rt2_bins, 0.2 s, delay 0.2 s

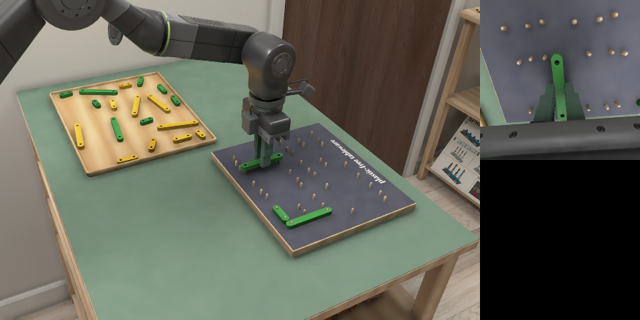R 609 -434 48, 0 0 -100, -62 -78 0, 13. Base. Camera -186 -702 654, 75 30 -59, 39 -92 3

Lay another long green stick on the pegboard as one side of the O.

0 127 128 124 128 128 128 255 128 128 128
